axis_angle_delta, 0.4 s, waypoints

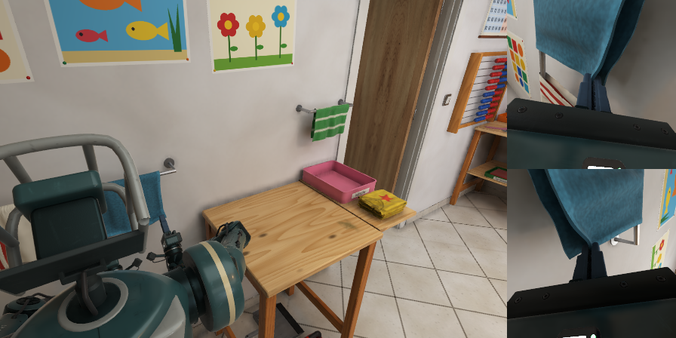R 607 -239 90, 77 0 64, -64 0 77, 3. L 612 -28 81, 77 0 64, 64 0 -77, 3. Base. Camera -382 -44 762, 76 -48 -43, -53 -85 1

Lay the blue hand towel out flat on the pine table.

right position: -3.4 0.0 0.9; rotation: -0.27 -0.93 0.27 0.1; gripper: 0.0
left position: -3.4 0.1 0.9; rotation: 0.00 -0.99 -0.13 0.2; gripper: 0.0
